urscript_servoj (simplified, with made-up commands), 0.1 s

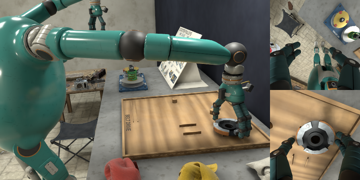R joints 56 86 -59 36 -74 80 -109, 382 -737 34, 0 1 -100, -31 -95 -1, 114, tips 0 -66 146, 12 65 146, -12 64 147. L joints 111 56 -68 88 -73 105 -30, 484 147 284, -1 1 -100, 0 -100 -1, 79, tips 0 49 146, 12 -48 147, -12 -48 147. Torso joints 468. Base. Camera -317 -1100 441, 60 72 -34, 75 -66 -7
right: servoj([0.9711, 1.4942, -1.0340, 0.6283, -1.2943, 1.3951, -1.9052])
right: rq_move(25)
right: set_thumb([0.000, -0.066, 0.146])
right: set_index([0.012, 0.065, 0.146])
right: set_middle([-0.012, 0.064, 0.147])
left: servoj([1.9371, 0.9777, -1.1787, 1.5300, -1.2716, 1.8337, -0.5310])
left: rq_move(95)
left: set_thumb([0.000, 0.049, 0.146])
left: set_index([0.012, -0.048, 0.147])
left: set_middle([-0.012, -0.048, 0.147])
set_torso([0.468])
set_base([0.000, 0.000, 0.0000])

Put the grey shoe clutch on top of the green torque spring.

right: rq_move(48)
right: set_thumb([0.000, -0.060, 0.146])
right: set_index([0.012, 0.059, 0.147])
right: set_middle([-0.012, 0.059, 0.147])
left: rq_move(94)
set_base([0.000, 0.000, 0.0002])
